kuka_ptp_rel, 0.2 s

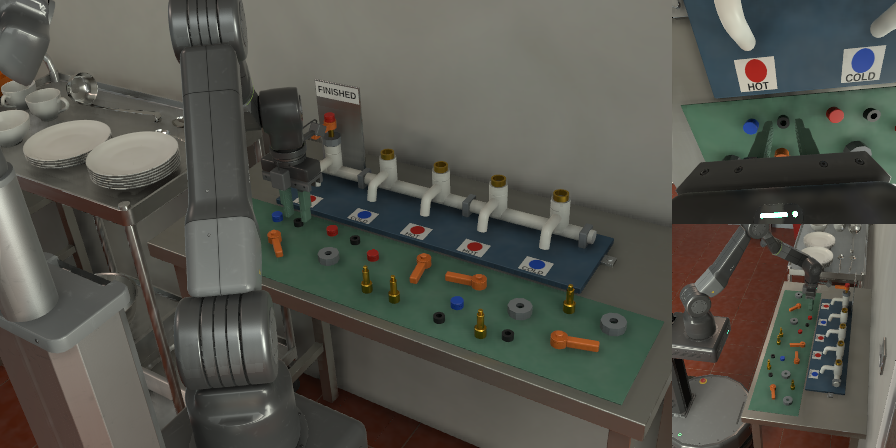R joints -36 53 74 0 53 37, 559 286 30, 0 0 -100, 0 -100 0, 31. Torso joints 452. Base. Camera -482 -611 894, 66 51 -55, 56 -82 -9

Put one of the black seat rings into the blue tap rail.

PTP_REL {A1 0.06, A2 0.65, A3 0.23, A4 0.00, A5 -0.89, A6 -0.05}
